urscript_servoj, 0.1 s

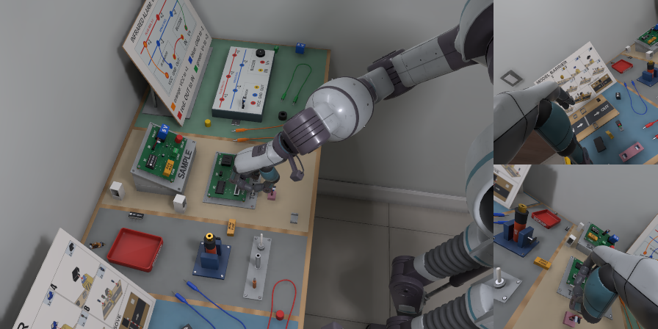R joints 42 34 -53 127 8 -92 60, 535 -53 42, -1 -1 -100, 100 0 -1, 0, tips 24 47 132, 28 67 135, 8 55 79. L joints -2 47 45 134 61 -91 9, 434 517 258, 0 0 -100, -100 0 0, 119, tips 21 13 152, 30 -130 154, 6 -130 154. Torso joints 509. Base. Camera 365 715 1091, 15 -62 -77, -97 -23 0
servoj([0.7326, 0.5902, -0.9303, 2.2236, 0.1341, -1.6125, 1.0451]) # right
rq_move(255) # right
set_thumb([0.024, 0.047, 0.132]) # right
set_index([0.028, 0.067, 0.135]) # right
set_middle([0.008, 0.055, 0.079]) # right
servoj([-0.0318, 0.8148, 0.7841, 2.3406, 1.0600, -1.5937, 0.1590]) # left
rq_move(0) # left
set_thumb([0.021, 0.013, 0.152]) # left
set_index([0.030, -0.130, 0.154]) # left
set_middle([0.006, -0.130, 0.154]) # left
set_torso([0.509])
set_base([0.000, 0.000, 0.0000])

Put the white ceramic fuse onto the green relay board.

servoj([0.7658, 0.5932, -0.9048, 2.1609, 0.1748, -1.5666, 1.0198]) # right
set_thumb([0.025, 0.051, 0.131]) # right
set_index([0.029, 0.063, 0.133]) # right
servoj([-0.0326, 0.8139, 0.7842, 2.3405, 1.0599, -1.5935, 0.1584]) # left
